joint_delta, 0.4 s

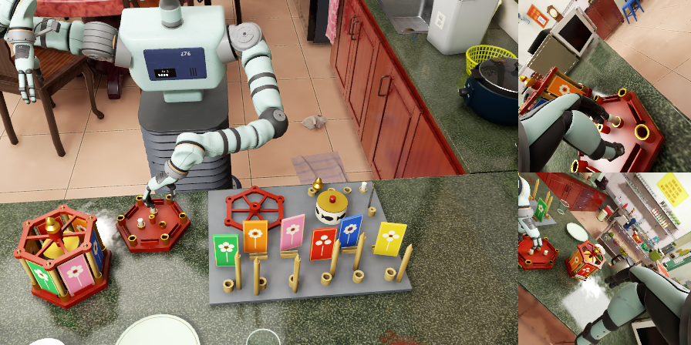R joints 146 117 -94 130 -113 104 -170, 387 -340 354, 0 0 -100, 100 0 0, 81, tips 13 -10 103, 18 89 104, 3 90 105. L joints 73 27 -48 84 96 -80 6, 542 -43 68, 0 0 -100, -23 97 0, 44, tips 12 -11 105, 17 -67 105, 3 -68 105. Torso joints 176. Base. Camera 1485 156 1036, -73 6 -68, 8 100 0

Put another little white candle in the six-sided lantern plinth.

R499498498498500498500500 L487492499486489515480499t500500500i500500500m500500500 B500500500
